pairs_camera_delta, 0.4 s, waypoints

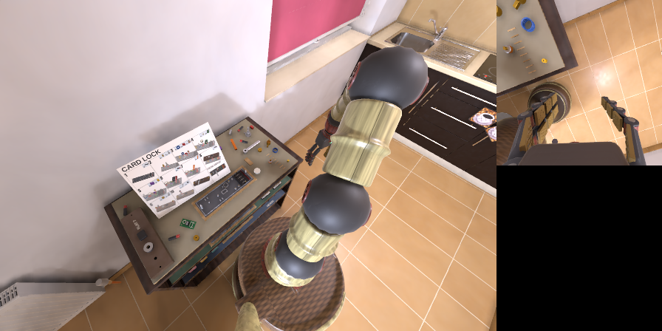R 355 -40 953, 1 54 84, 92 -34 21, 93. Base. Camera 902, 0 -54 -84

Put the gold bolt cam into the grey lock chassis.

position x=-118 y=-74 z=+57 rotation rx=+0.1 ry=+2.8 rz=+4.6 grip=-53 | base forward=+0 left=+0 turn_left=+0.0
